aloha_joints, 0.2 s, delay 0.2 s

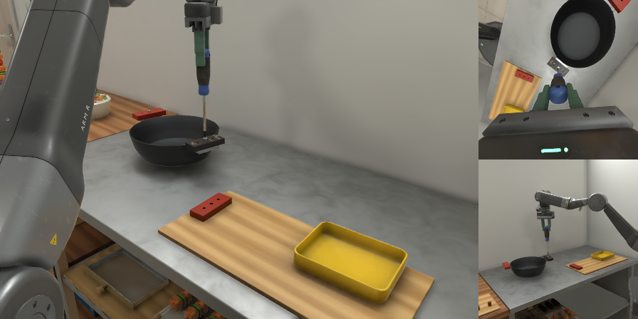R joints -85 54 21 0 105 90, 186 675 1149, 0 0 -100, 10 100 0, 32. Torso joints 458. Base. Camera 295 -232 1312, -2 91 -41, 100 3 1
[-1.481, 0.948, 0.362, -0.001, 1.833, 1.576, 0.29, 0.458, 0.000, 0.000, 0.000]

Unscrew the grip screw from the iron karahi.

[-1.480, 0.947, 0.386, 0.000, 1.812, 1.854, 0.21, 0.458, 0.000, 0.000, 0.000]
